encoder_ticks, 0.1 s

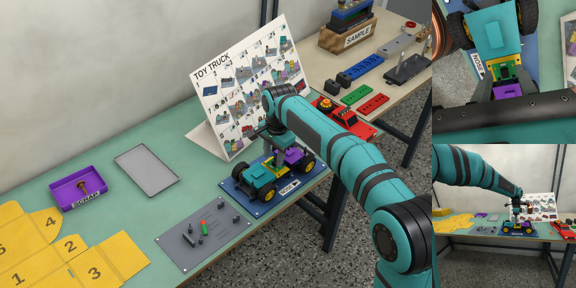R joints 9 5 101 0 74 68, 693 -104 93, 0 0 -100, 98 21 0, 44. Camera -89 504 1098, 64 -33 -70, -47 -88 -1
2155,2107,3196,2051,2889,2825,44

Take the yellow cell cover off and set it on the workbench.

2166,2115,3215,2049,2858,2815,84
